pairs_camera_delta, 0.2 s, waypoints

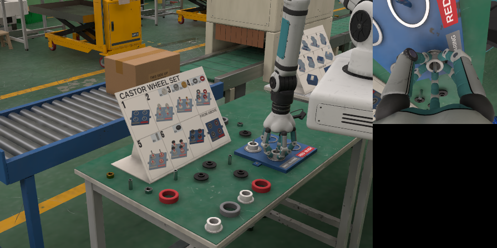R 308 96 1536, -1 92 39, -44 35 -83, 32, tips 0 -24 146, 23 -8 147, 15 19 146, -14 20 146, -23 -7 146. Base. Camera 722, 1 -92 -39

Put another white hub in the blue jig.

position x=+0 y=+1 z=+0 grip=+3 thumb thumb_x=+0 thumb_y=-2 thumb_z=+0 index index_x=+2 index_y=+0 index_z=+0 middle middle_x=+1 middle_y=+1 middle_z=+0 ring ring_x=-1 ring_y=+2 ring_z=+0 little little_x=-2 little_y=+0 little_z=+0
